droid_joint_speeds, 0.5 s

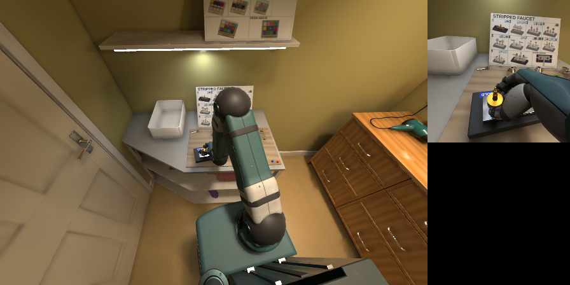R joints -9 44 133 -48 51, 542 111 68, 30 52 -80, 87 -49 1, 28, tips 11 25 124, 24 68 125, 7 68 125. Torso joints 655. Base. Head -12 52. Camera 14 157 821, 61 -13 -78, -21 -98 0

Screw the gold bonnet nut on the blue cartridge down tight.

[-0.06, -0.20, -0.24, 0.85, -1.33, 0.63, -0.012, -0.040, 0.007, 0.003, 0.025, 0.004, 0.002, 0.026, 0.005, 0.000, 0.000, 0.000, 0.000, 0.00, 0.00]
